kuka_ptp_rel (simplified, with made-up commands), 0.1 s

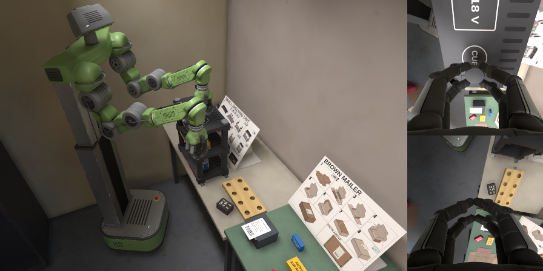R joints 15 19 92 4 65 -154 10, 558 -325 1160, 0 0 -100, 76 65 0, 0, tips 18 -8 146, 18 4 146, -18 6 146, -18 -7 146. L joints -23 28 78 12 104 165 -25, 558 -8 1176, 0 0 -100, 89 46 0, 16, tips 19 15 146, 18 -16 146, -18 -17 145, -18 16 146. Torso joints 795. Base. Camera 694 -1267 2022, -9 78 -62, 100 9 -3

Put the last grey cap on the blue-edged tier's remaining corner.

L: PTP_REL {A1 -2.50, A2 1.24, A3 -2.28, A4 1.02, A5 0.09, A6 -0.11, A7 2.60}
L: GRIP(0.9)
